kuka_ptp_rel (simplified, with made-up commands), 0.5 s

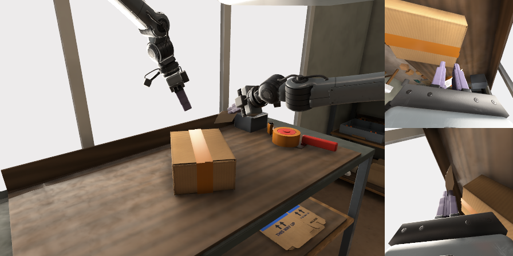R joints -6 29 -43 110 23 -35 -61, 473 -119 1055, 83 20 -51, -53 4 -85, 0. L joints 89 20 -122 81 -40 18 54, 510 44 1081, -9 -37 -93, 98 -22 0, 20. Torso joints 677. Base. Camera -332 300 1325, 89 -29 -35, -32 -95 -3

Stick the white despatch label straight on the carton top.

R: PTP_REL {A1 -3.89, A2 -17.25, A3 -12.12, A4 -4.45, A5 27.01, A6 4.92, A7 -20.96}
L: PTP_REL {A1 -0.02, A2 -0.14, A3 0.04, A4 -0.16, A5 0.02, A6 0.05, A7 0.02}
